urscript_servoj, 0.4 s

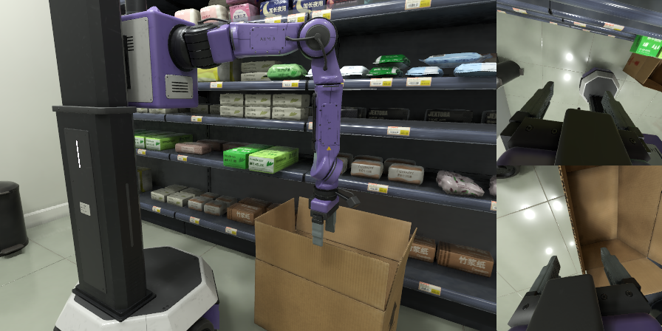R joints 112 69 -17 95 -100 2 -56, 222 -559 465, 10 -1 -100, 99 -10 10, 80. L joints 145 68 63 106 -13 -138 89, 426 337 1001, 0 0 -100, 0 -100 0, 94. Torso joints 580. Camera -588 -779 862, 83 50 -23, 52 -85 1
servoj([1.9507, 1.2110, -0.2960, 1.6532, -1.7392, 0.0287, -0.9688]) # right
rq_move(38) # right
servoj([2.5233, 1.1891, 1.0928, 1.8488, -0.2204, -2.4049, 1.5599]) # left
rq_move(0) # left
set_torso([0.580])

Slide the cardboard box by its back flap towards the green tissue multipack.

servoj([1.4166, 1.3122, 0.3338, 1.5261, -1.9776, -0.1898, -0.7146]) # right
servoj([2.5224, 1.1893, 1.0930, 1.8481, -0.2211, -2.4046, 1.5588]) # left
